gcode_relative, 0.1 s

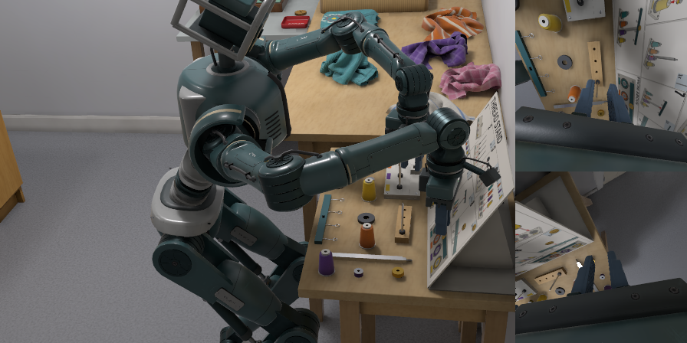R 477 -410 202, 0 1 -100, -32 -95 -1, 22. L 447 -132 173, 0 1 -100, 90 -44 0, 22. Base. Camera 290 -1539 1021, -12 85 -52, 99 8 -9

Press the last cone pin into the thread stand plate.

T1 G91 G1 X0.2 Y-1.2 Z-0.3
T2 G91 G1 X-5.0 Y-11.2 Z-10.5 A0.0 B0.0 C5.9 S21.5
